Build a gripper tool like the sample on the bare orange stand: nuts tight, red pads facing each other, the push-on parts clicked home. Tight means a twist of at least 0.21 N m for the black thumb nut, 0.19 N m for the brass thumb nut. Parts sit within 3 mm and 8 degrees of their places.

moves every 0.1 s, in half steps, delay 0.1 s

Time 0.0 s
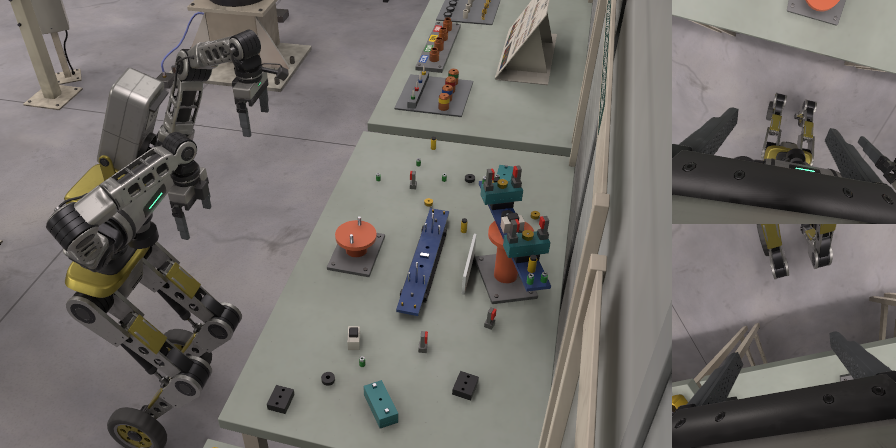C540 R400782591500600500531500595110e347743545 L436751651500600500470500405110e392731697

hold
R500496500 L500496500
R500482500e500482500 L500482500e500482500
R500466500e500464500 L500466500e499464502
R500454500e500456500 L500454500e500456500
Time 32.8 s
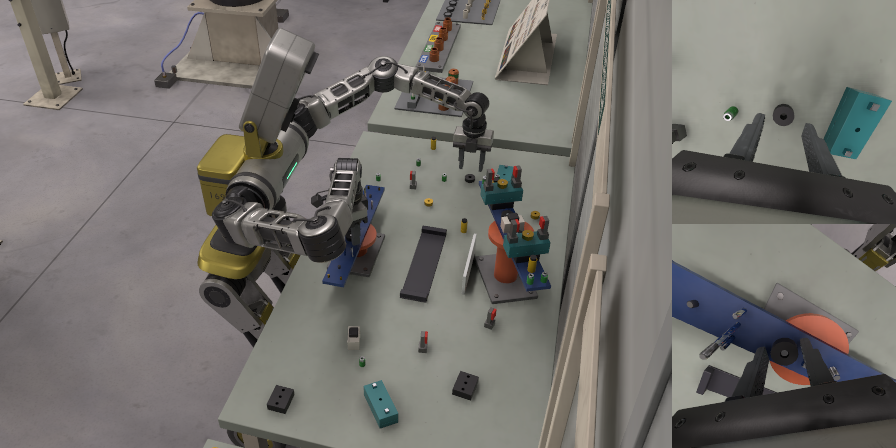C540 R494817611500600500440500580041e480756541 L586828697500600500595500469048e522762729

R500500500500392500500e504516498
R500500500500434500500
R500500500500478500500
hold
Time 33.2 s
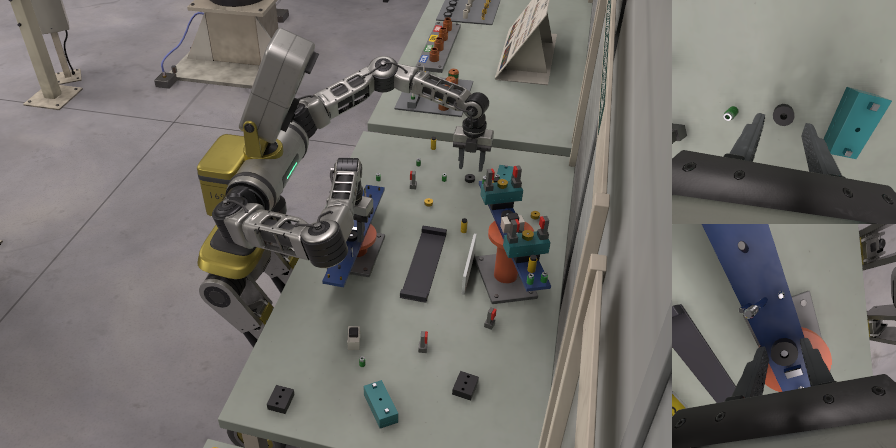C540 R494817611500600500408500540041e480758540 L586828697500600500595500469048e522762729

hold
R500500500500550500460
R500500500500598500500
R500500500498614499500e495476504
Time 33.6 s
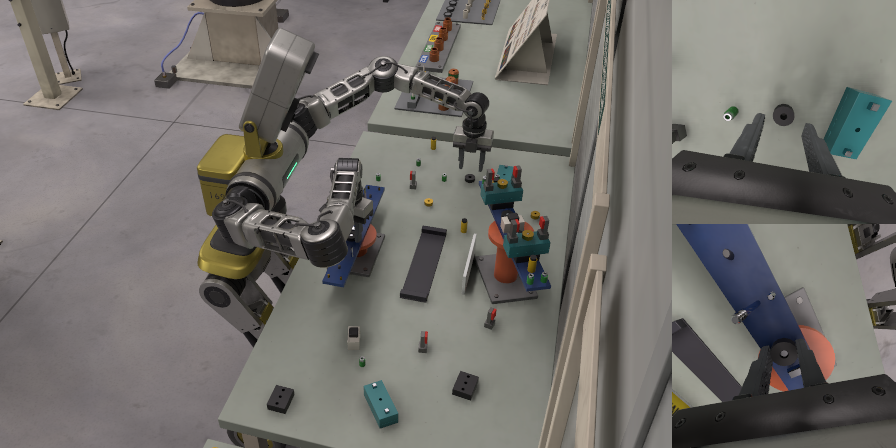C540 R494817611500600500429500570029e480757540 L586828697500600500595500469048e522762729

R501500498500616500500
R500500500500616500500e494476505
R500500500500616500500
R500500500500614500500e492474504
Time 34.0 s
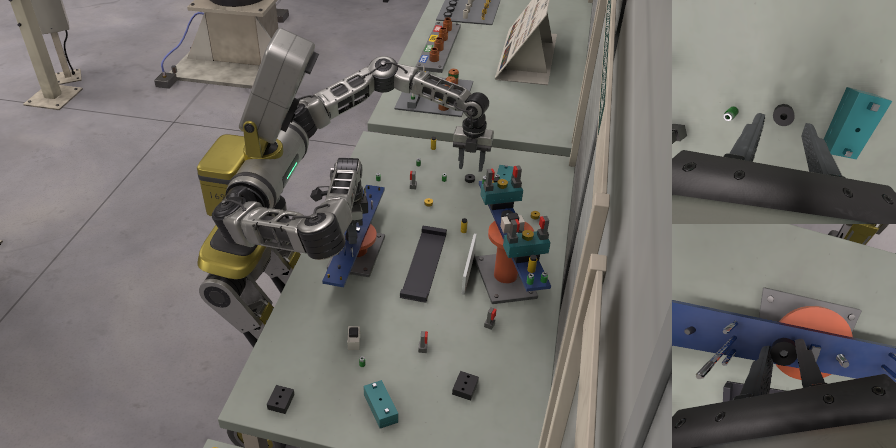C540 R494817611500600500509500600029e479752541 L586828697500600500595500469048e522762729

R500500500500614500500
R500500500500616500500
R500500500500616500500e491472509
R500500500500616500500
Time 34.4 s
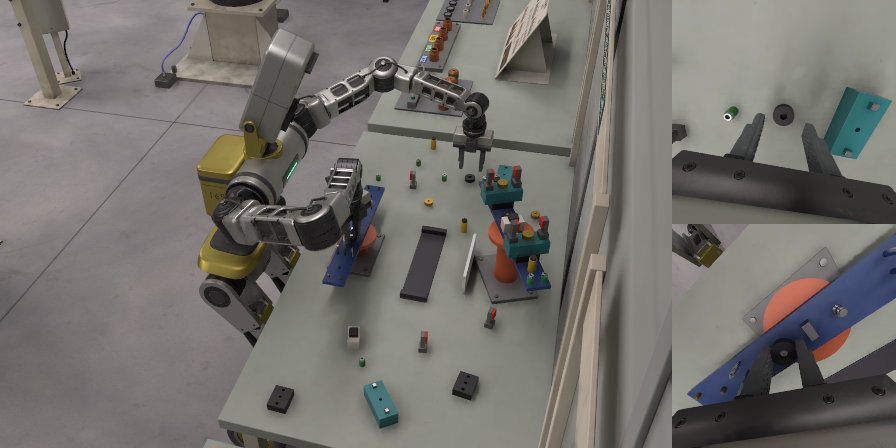C540 R494817611500600500576500565029e478748542 L586828697500600500595500469048e522762729

R500500500500616500500
R500500500500614500500e489470512
R500500500500614500500
R500500500500616500500
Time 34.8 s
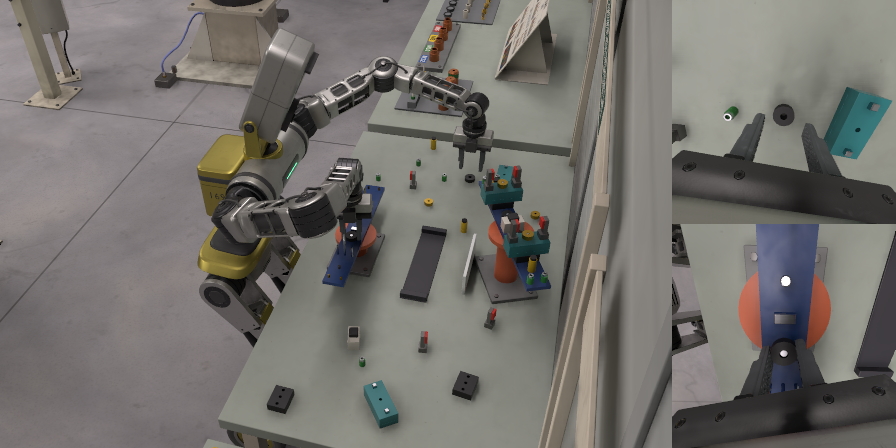C540 R494817611500600500596500473029e475740545 L586828697500600500595500469048e522762729

R501500498500616500500e488466516
R501500498500614500500
R501500498500614500500
R501500498500616500500e483464524
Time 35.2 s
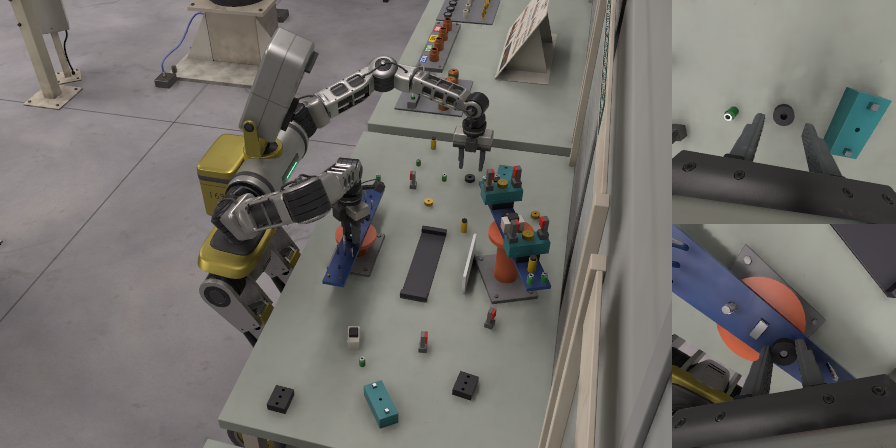C540 R494818611500600500550500414029e473735548 L586828697500600500595500469048e522761729

R501500498500616500500
R501500498500616500500
R501500498500616500500
R501500498500614500500
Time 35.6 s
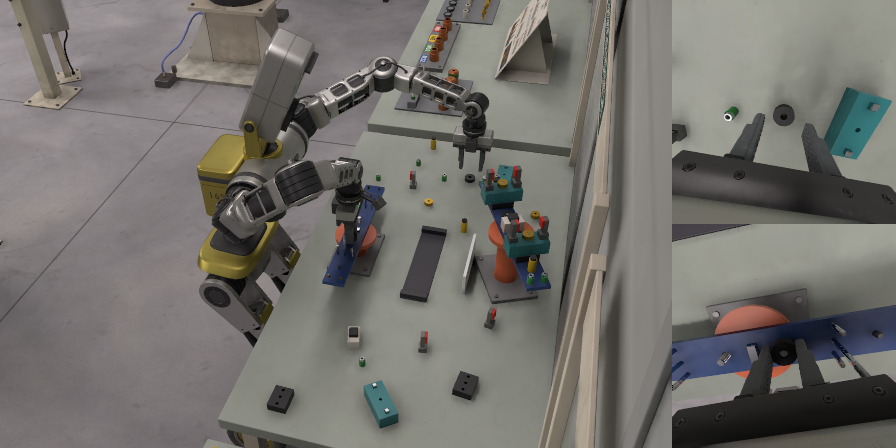C540 R494818611500600500465500406029e469727553 L586828697500600500595500469048e522762729

R501500498500614500500e475458541
R501500498498616499500
R501500498498600499512
R501500498498518499500
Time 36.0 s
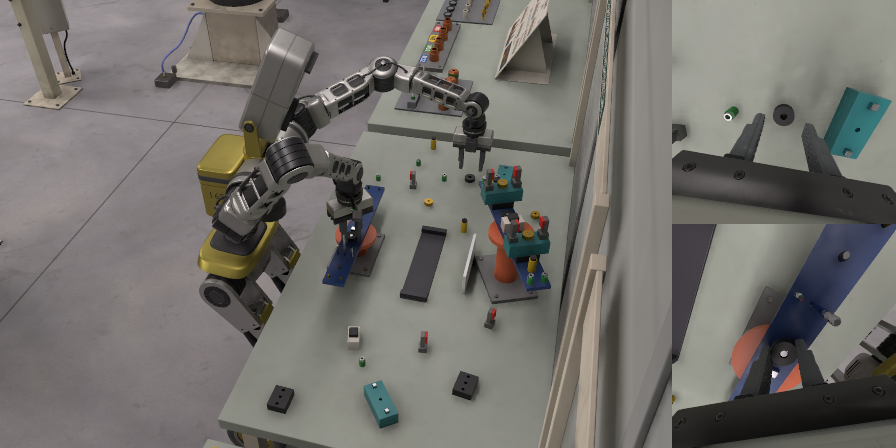C540 R494818611500600500406500466030e464719562 L586828697500600500595500469048e522762729

R501500498498430499500
R500500500500390500500
R500500500500384500500
R500500500500386500500
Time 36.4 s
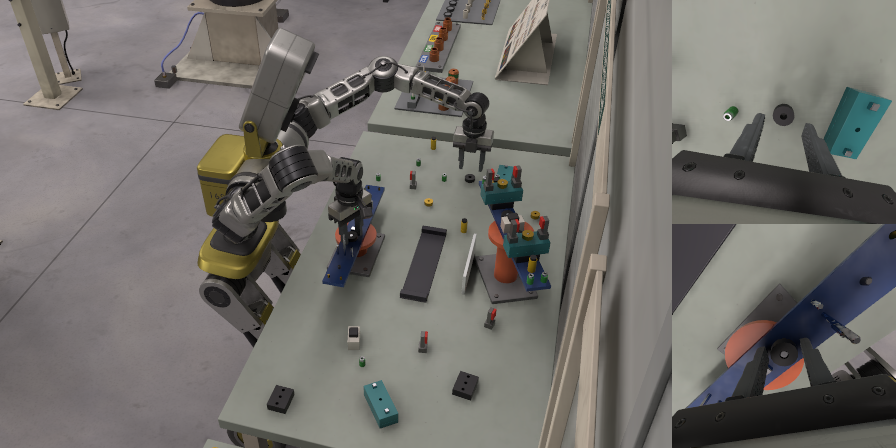C540 R494818611500600500433500425041e466721559 L586828697500600500595500469048e522762729

R500500500500386500500
R500500500500384500500
R500500500500384500500e515532479
R500500500500386500500
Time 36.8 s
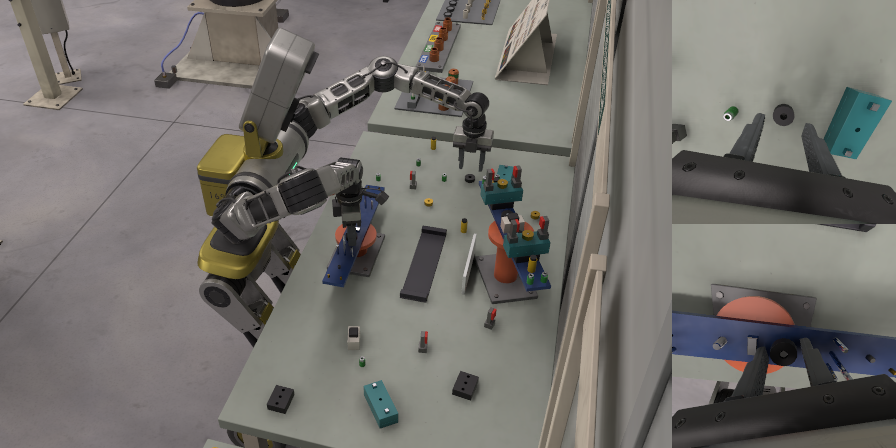C540 R494818611500600500515500401041e471731550 L586828697500600500595500469048e522762729

R500500500498386499500
R500500500500384500500
R500500500500384500500e512530484
R500500500500386500500
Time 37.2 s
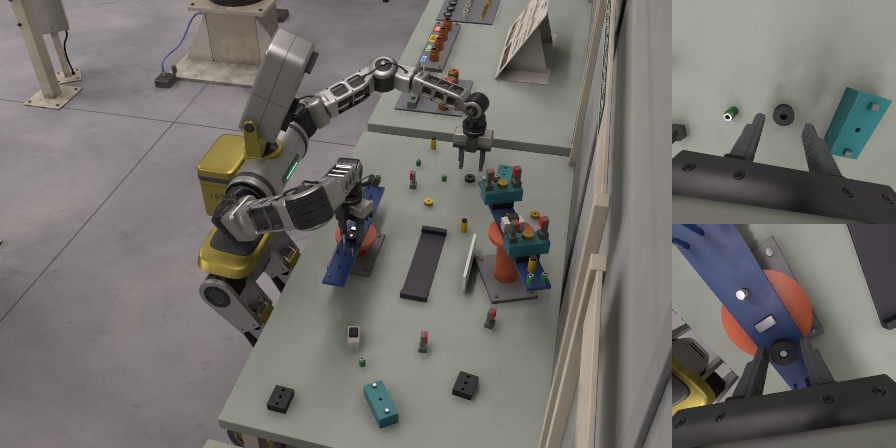C540 R494817611500600500586500449041e474738546 L586828697500600500595500469048e522762729

R500500500500386500500
R500500500500386500500e510528490
R500500500500384500500
R500500500500384500500
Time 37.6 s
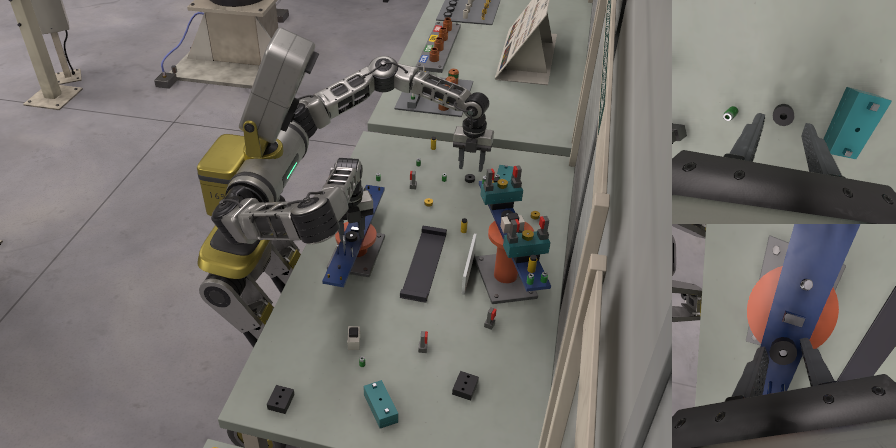C540 R494817611500600500594500534041e476744543 L586828697500600500595500469048e522762729

R500500500499386502500e510524497
R500500500500386500500
R499500502500384500500
R498500499500384500500e505520496
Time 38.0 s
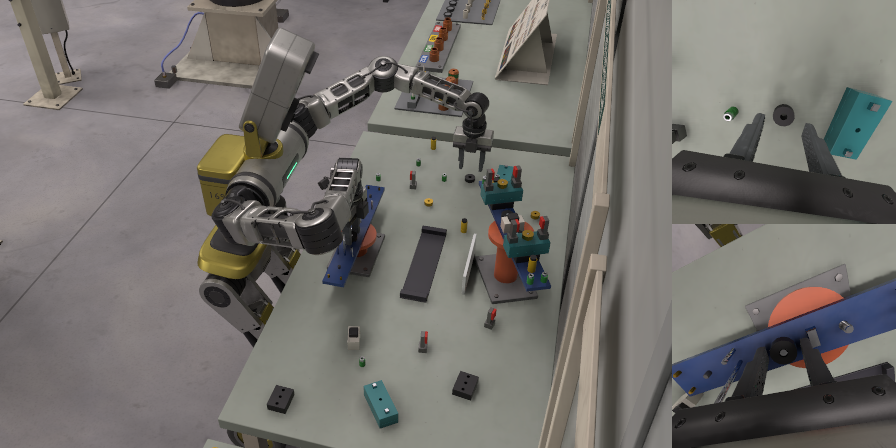C540 R494817611500600500523500597041e479752541 L586828697500600500595500469048e522762729

R500500500500384500500
R500500500498386499500
R500502500500386500500e507520500
R500500500500384500500
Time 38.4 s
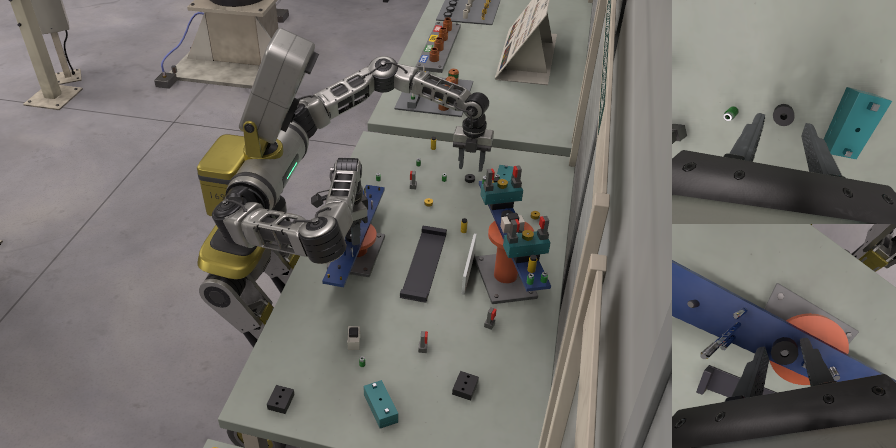C540 R494817611500600500449500586041e480756540 L586828697500600500595500469048e522762729

R500500500500392500500
R500500500500434500500
R500500500498478499500
hold
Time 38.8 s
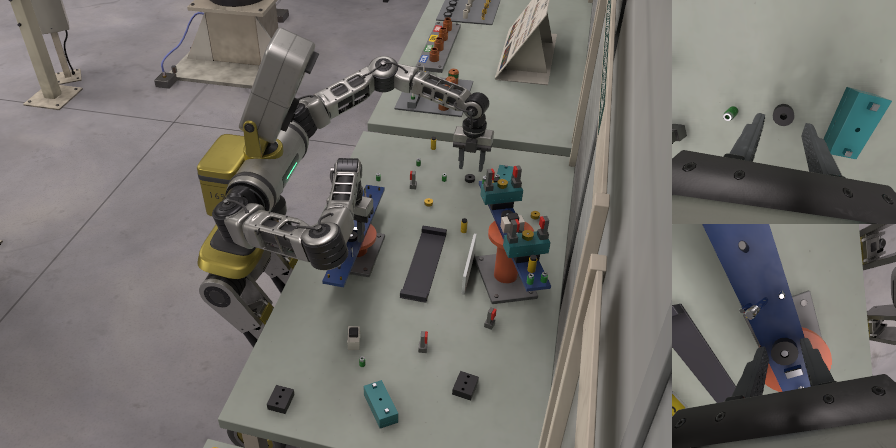C540 R494817611500600501408500540041e481760540 L586828697500600500595500469048e522762729

R500500500500500500500
hold
hold
R499500502500546500460e498486503
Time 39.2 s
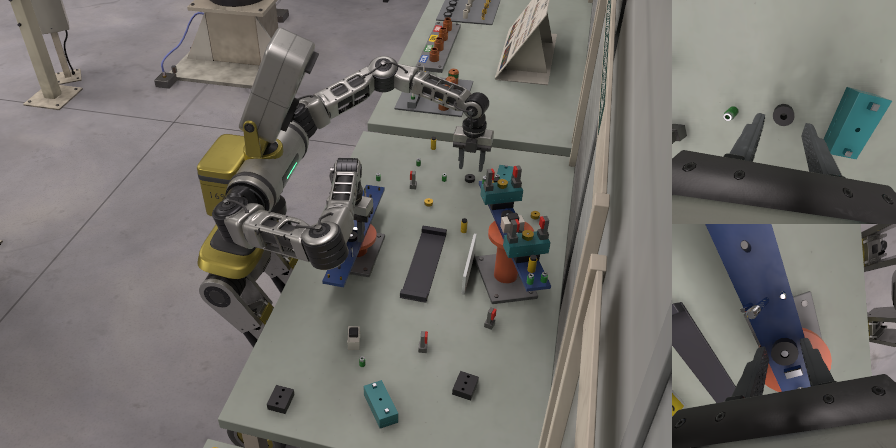C540 R494817611500600500408500539041e481760540 L586828697500600500595500469048e522762729

R500500500500592500500
R500500500500608500500
R500500500500610500500e495478504
R500500500500608500500
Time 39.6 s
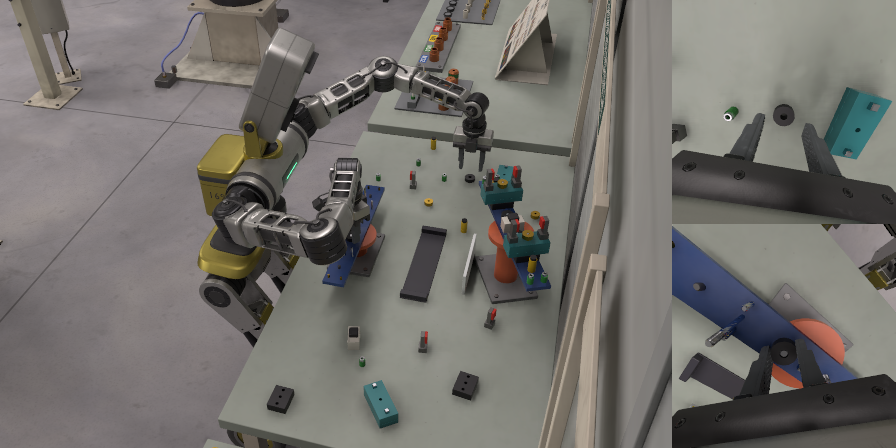C540 R494817611500600500451500587030e480757540 L586828697500600500595500469048e522762729

R501500498500608500500
R501500498500608500500e492476504
R501500498500608500500
R501500498500608500500
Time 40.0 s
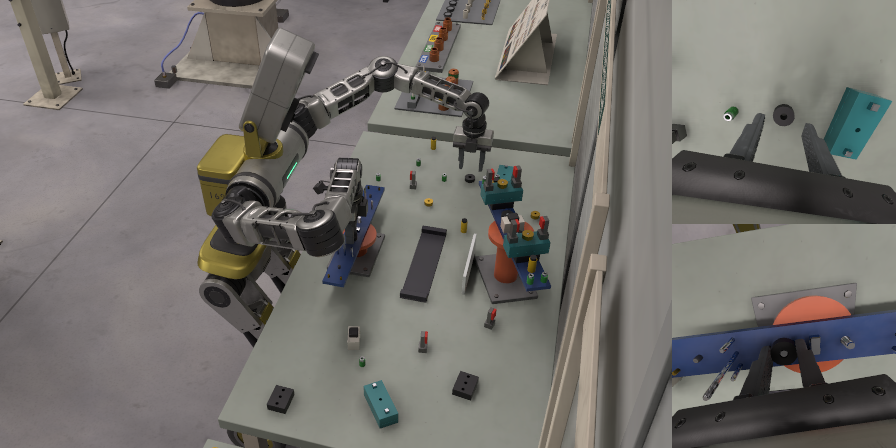C540 R494817611500600500531500595030e479752541 L586828697500600500595500469048e522762729

R501500498500610500500e491474506
R501500498500610500500
R501500498498608499500
R501500498498608499500e490470510
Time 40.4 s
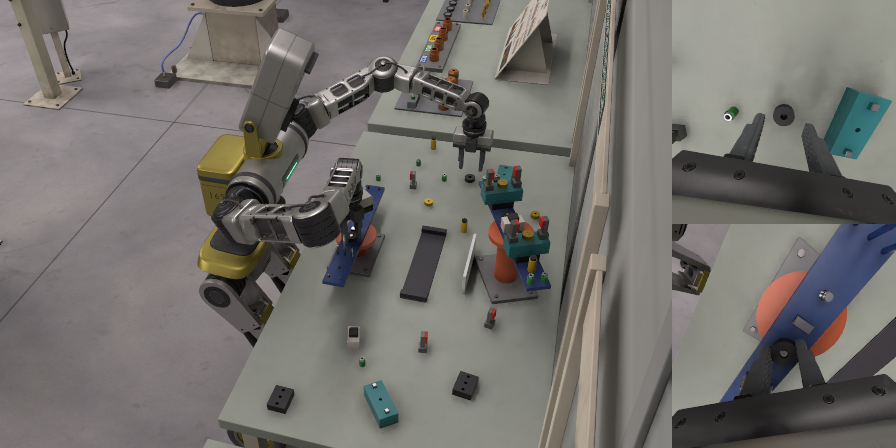C540 R494817611500600500591500541030e477747543 L586828697500600500595500469048e522762729

R501500498500608500500
R501500498500608500500
R501500498498608499500e490468515
R501500498498610499500
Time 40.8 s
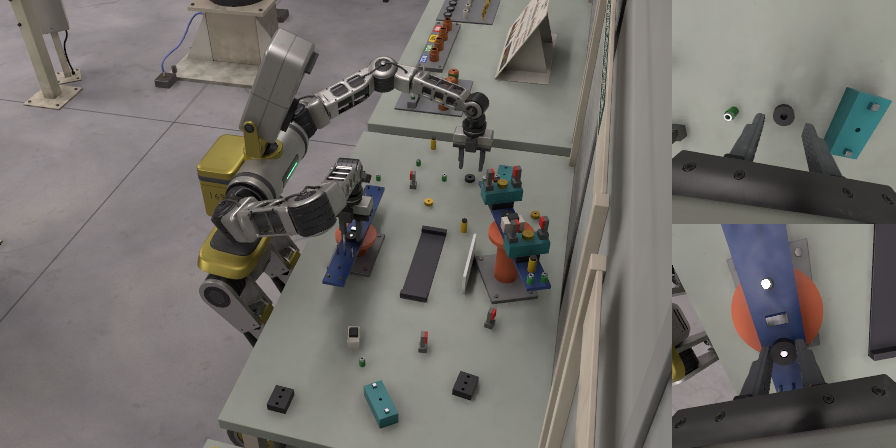C540 R494817611500600500592500461030e475741545 L586828697500600500595500469048e522762729

R501500498500606500500
R501500498500590500500e488472516
R501500498498574499500
R501500498498566499500
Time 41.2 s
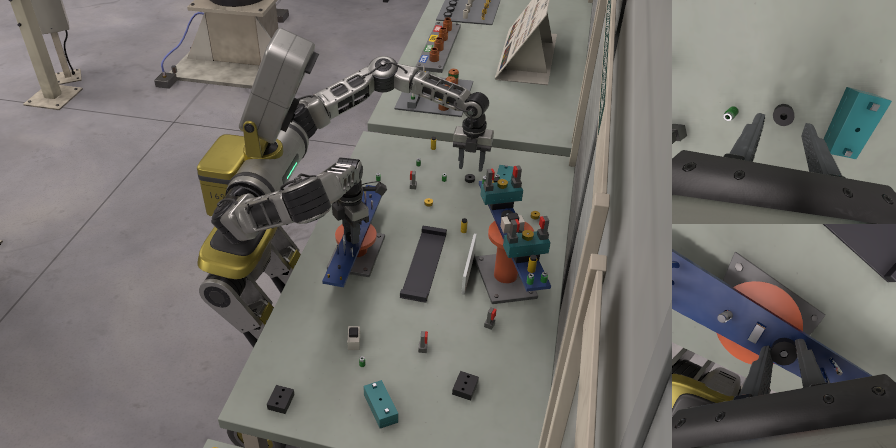C540 R494818611500600500542501409030e473735548 L586828697500600500595500469048e522762729

R501500498500564500500
R501500498500564500500
R501500498498564499500
R501500498498566499500
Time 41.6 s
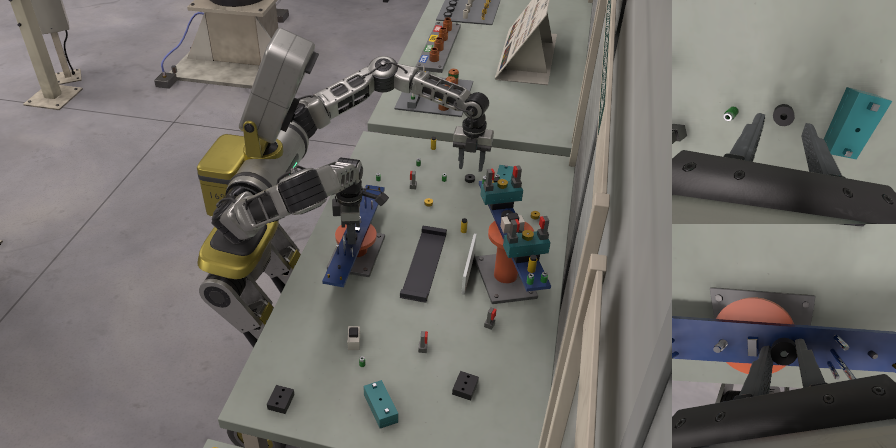C540 R494818611500600500493500400030e471731551 L586828697500600500595500469048e522762729

R501500498500566500500e488474521
R501500498500564500500
R501500498500564500500
R501500498500566500500
